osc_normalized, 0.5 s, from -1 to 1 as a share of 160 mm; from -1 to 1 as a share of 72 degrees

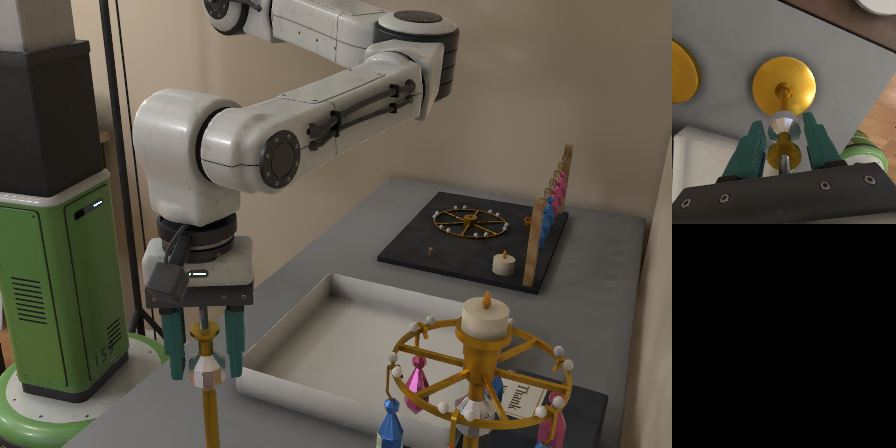R 493 -518 987, 0 0 -100, -93 -36 0, 45. Base. Camera 759 -1019 1367, -24 89 -39, 96 27 1

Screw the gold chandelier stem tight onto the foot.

[-0.001, -0.001, 0.004, 0.000, 0.001, 0.778, 0.05, 0.000, 0.000, 0.000]
